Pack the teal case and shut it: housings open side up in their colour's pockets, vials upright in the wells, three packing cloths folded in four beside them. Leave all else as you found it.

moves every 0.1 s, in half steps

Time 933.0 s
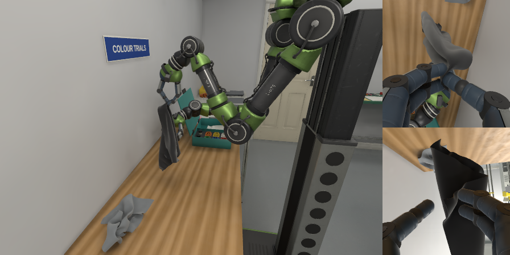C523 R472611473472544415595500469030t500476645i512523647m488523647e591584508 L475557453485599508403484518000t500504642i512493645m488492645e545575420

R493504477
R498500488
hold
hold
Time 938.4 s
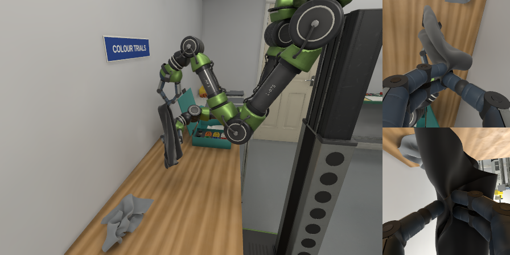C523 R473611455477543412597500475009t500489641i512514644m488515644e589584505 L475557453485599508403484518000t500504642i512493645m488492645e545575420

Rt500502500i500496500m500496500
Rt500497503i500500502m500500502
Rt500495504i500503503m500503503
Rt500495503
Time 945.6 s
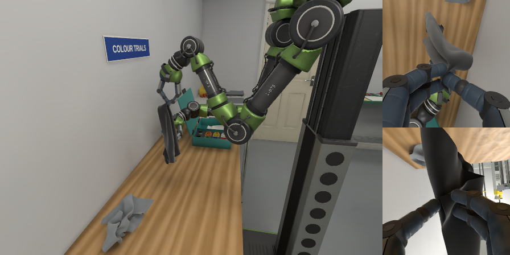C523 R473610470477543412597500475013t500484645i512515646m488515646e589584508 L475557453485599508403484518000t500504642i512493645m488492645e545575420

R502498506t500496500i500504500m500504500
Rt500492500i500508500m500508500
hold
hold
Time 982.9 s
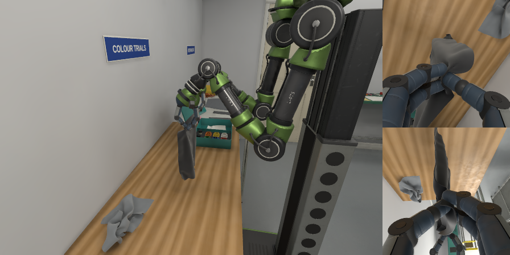C523 R506578487493583445599500486000t500498644i512504647m488505647e596585508 L494578435494600503401494490000t500504642i512493645m488492645e570584406

hold
hold
hold
hold
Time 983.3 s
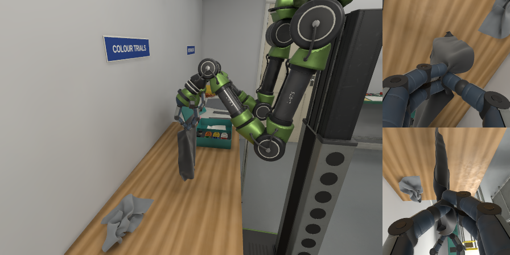C523 R506578487493583445599500486000t500498644i512504647m488505647e596585508 L494578435494600503401494490000t500504642i512493645m488492645e570584406

hold
hold
hold
hold
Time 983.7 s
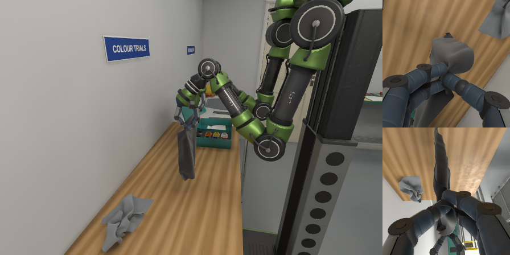C523 R506578487493583445599500486000t500498644i512504647m488505647e596585508 L494578435494600503401494490000t500504642i512493645m488492645e570584406

hold
hold
hold
hold
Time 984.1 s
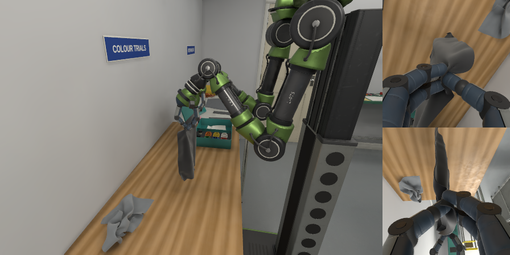C523 R506578487493583445599500486000t500498644i512504647m488505647e596585508 L494578435494600503401494490000t500504642i512493645m488492645e570584406

hold
hold
hold
R494498502 L494500500
R485500505 L484500501
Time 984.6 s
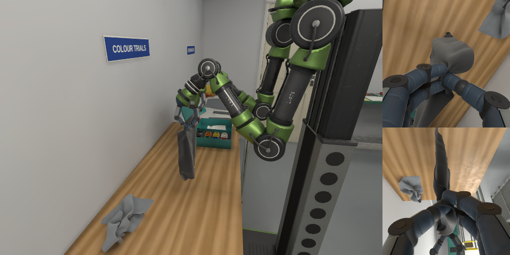C523 R506578487493583445599500486000t500498644i512504647m488505647e595585508 L494578435494600503401494490000t500504642i512493645m488492645e570584406

R471500509 L470502505500498500500
R464500512 L460506506499496498500
R458500513 L454508508
R456500512 L454508508499496498500
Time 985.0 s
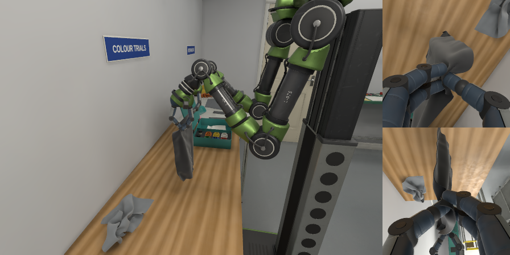C523 R500579488493583445599500486000t500498644i512504647m488505647e590584509 L488579436495600502401495489000t500504642i512492645m488492645e565583408

R456500512 L456508508500496500500
R457500511 L458508507500496500500
R457500511 L458510507497496499500
R457502511 L456510508497496499500
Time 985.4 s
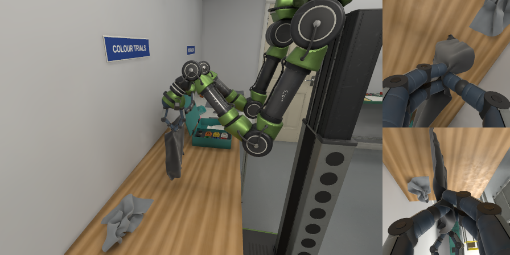C523 R492579490493583445599499486000t500498644i512504647m488505647e583582510 L480581438496600502401496486000t500504642i512492645m488492645e559581410

R457502511501500502500 L456512508499496498500
R456504512 L456512508500496500500
R456504512 L454514508
R454504513 L452514509
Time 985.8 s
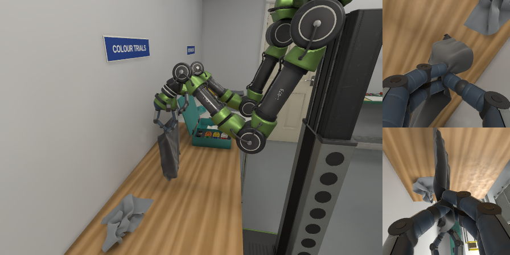C523 R484580492493583445599500487000t500498644i512504647m488505647e577580511 L472583439497600501401497484000t500504642i512492645m488492645e554580412

R452504513 L450514508
R448506514 L448516508
R449510512 L449516510
R451512511 L452520509
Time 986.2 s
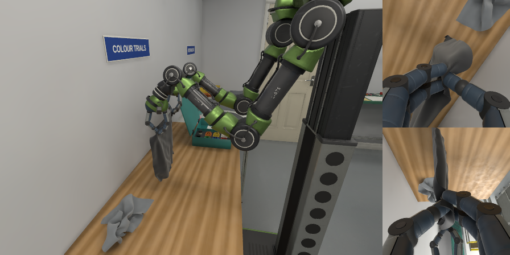C523 R476581494493583445599500487000t500498644i512504647m488505647e571578512 L464586441497600502401497484000t500504642i512492645m488492645e549577414

R461514510 L460520506
R470516510 L470524503
R485520507 L484528501
R497526503 L497534499
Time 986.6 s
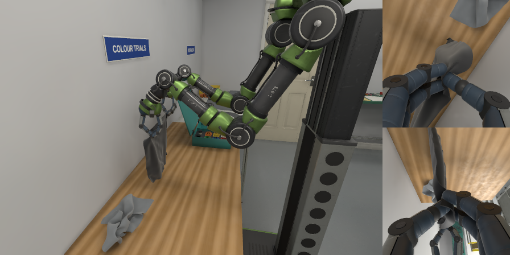C523 R468584496493583445599500487000t500498644i512504647m488505647e567576513 L456590443497600502401497484000t500504642i512492645m488492645e546576415

R510536499 L510540497
R518542498 L519542494
R528538495 L527540491
R534532495 L532534490
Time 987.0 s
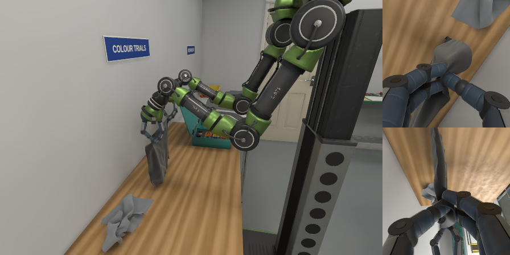C523 R470590495493583445599500487000t500498644i512504647m488505647e571578512 L458596443497600502401497484000t500504642i512492645m488492645e550578413

R542524493 L541524489
R546520492 L546520487
R549518491 L550520486
R549518491 L548520487
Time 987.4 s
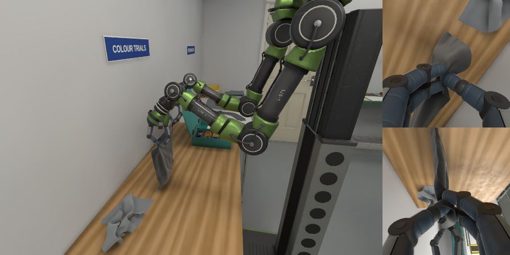C523 R476595494492583445599500486000t500498644i512504647m488505647e579581511 L464601441496600502401496484000t500504642i512492645m488492645e557581410

R549520491 L548522487
R548522491 L546524487
R546522492 L545524490
R544522492 L543524490
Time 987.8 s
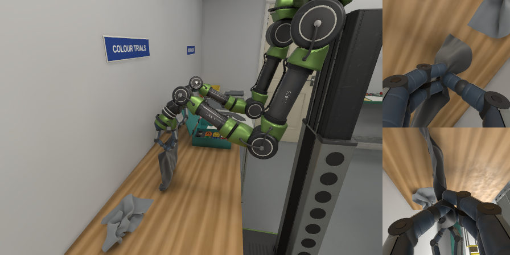C523 R485599492492583445599500486000t500498644i512504647m488505647e587583509 L472605439496600502401496484000t500504642i512492645m488492645e565583407

R538518494 L539520490
R530514497 L530516490
R518508498 L519508494
hold
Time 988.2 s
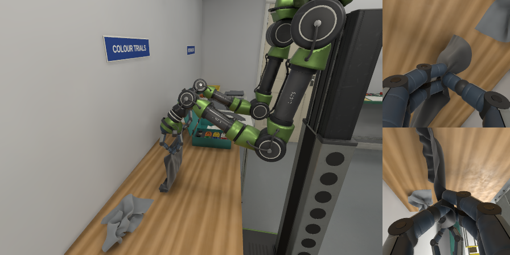C523 R490602491492583445599500486000t500498644i512504647m488505647e592584509 L478608438496600502401496484000t500504642i512492645m488492645e570584405

hold
R504498501 L503500497
L503500497
hold
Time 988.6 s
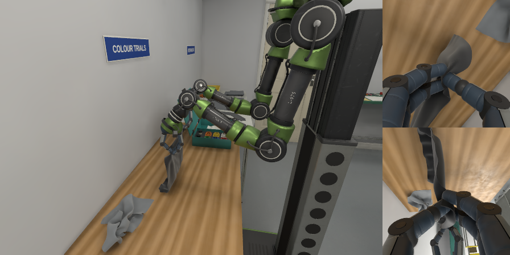C523 R490602491492583445599500486000t500498644i512504647m488505647e593584509 L478608438496600502401497484000t500504642i512492645m488492645e570584405

hold
hold
hold
hold
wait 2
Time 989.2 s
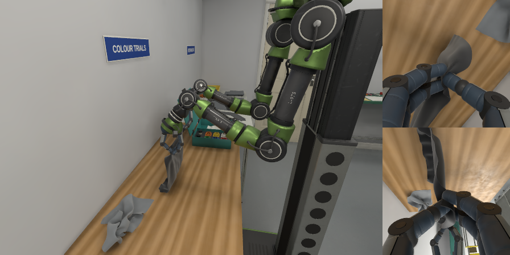C523 R490602491492583445599500486000t500498644i512504647m488505647e593584509 L478608438496600502401497484000t500504642i512492645m488492645e570584405

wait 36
Li500512495
hold
hold
hold
Lt500487494
hold
hold
Lt500487493m500513494
Li500513494
hold
hold
hold
hold
hold
hold
R512506498 L511506494500498500500
R522514497 L519514494500496500500
R536528495 L533526492500492500500
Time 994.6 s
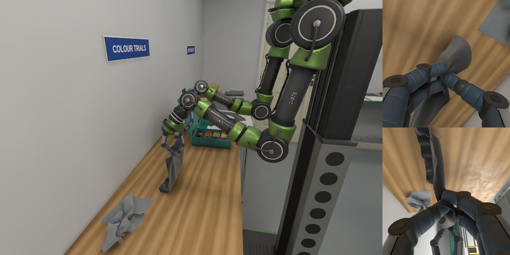C523 R492604491492583445599500486000t500498644i512504647m488505647e594584508 L479610438496600502402497483000t500504642i512492645m488492645e571584405

R546536492 L543534489500490500500
R553542489 L548540487500490500500
R555544489 L550542486500490500500
R555546489 L548542487498490501500
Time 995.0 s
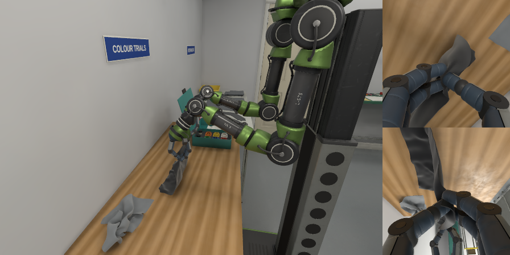C523 R500611489492583445599500486000t500498644i512504647m488505647e604585507 L487616436496600502403497477000t500504642i512492645m488492645e579585401

R553548489 L549544489500492500500
R553548489 L547544489500494500500
R552548492 L547542489
R554548491 L546542487
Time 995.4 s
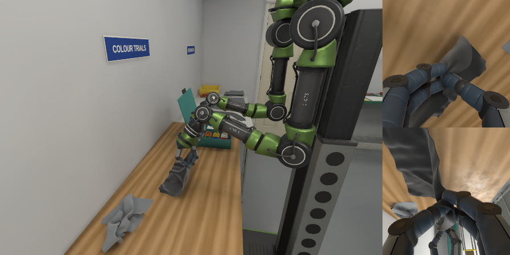C523 R508620487492583445599500487000t500498644i512504647m488505647e614585506 L494624434496600502404497474000t500504642i512492645m488492645e587585397

R553548489 L546542487
R553548489 L546542487
R553548489 L547542489
R555546489 L549540489
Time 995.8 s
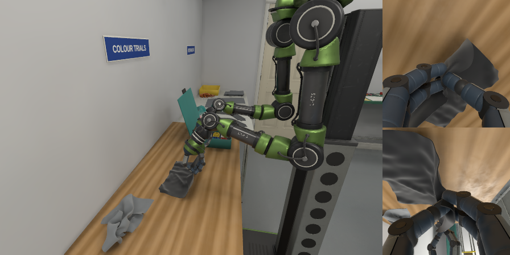C523 R516628485492583445599500486000t500498644i512504647m488505647e623584505 L502631433496600502404497474000t500504642i512492645m488492645e594585393

R555546489 L548540487
R558544490 L550538486
R558544490 L551538488
R559542487 L551538488
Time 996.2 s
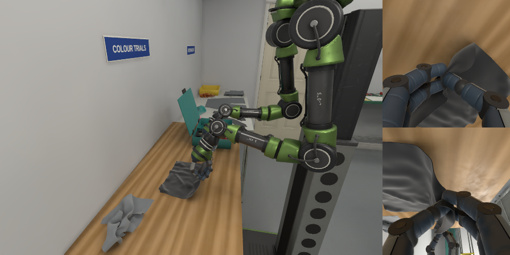C523 R525636483492583445599500486000t500498644i512504647m488505647e632582505 L510638431496600502404497474000t500504642i512492645m488492645e600583388

R557542488 L549536489
R549536491 L543530489
R540528494 L535524491
R524514497 L521514493
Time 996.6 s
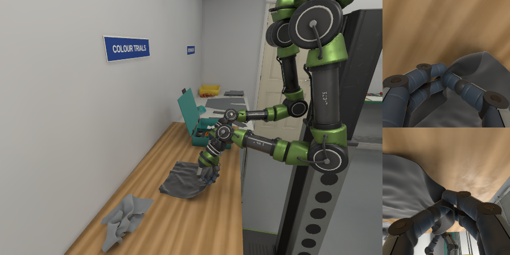C523 R533642481492583445599500486000t500498644i512504647m488505647e639580505 L516643429496600502404497474000t500504642i512492645m488492645e605581383

R514506498
hold
hold
hold
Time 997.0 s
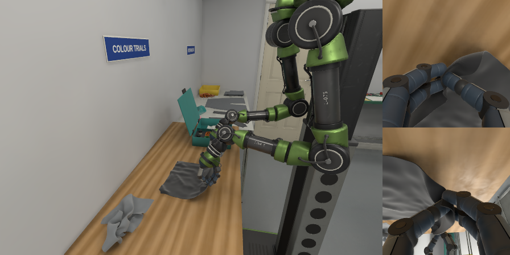C523 R534642481492583445599500486000t500498644i512504647m488505647e640579505 L517643429496600502404497474000t500504642i512492645m488492645e606581383

R497492503 L498494501498500501500
R490484503501500502500 L494486502499500503500
R479472507 L485478505498500507500
R470466510501500504500 L477472505499500509500
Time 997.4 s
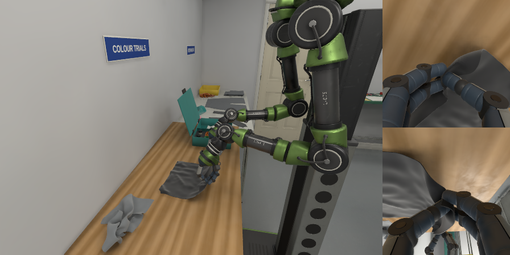C523 R532640482492583445599501486000t500498644i512504647m488505647e639580505 L516642430495600501404495474000t500504642i512492645m488492645e605581383

R464466512499500504500 L469472508499500509500
R462468512500500506500 L465472509499500509500
R458472513500500506500 L461476510497498511500
R456474514502500508500 L459480511499496515500
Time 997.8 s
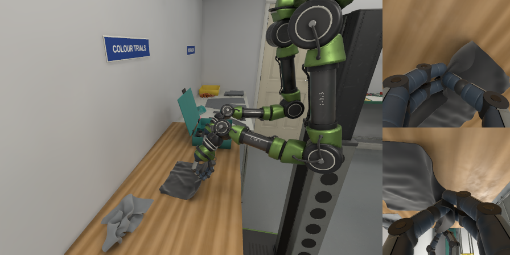C523 R525634484489583445599504486000t500498644i512504647m488505647e635581504 L509637432488599500404489473000t500504642i512492645m488492645e602582385

R454478515502500508500 L456482512499496517500
R452480515502500508500 L453484511499496517500
R452484515501500508500 L451488511499496517500
R452488515501500508500 L451492511497496518500
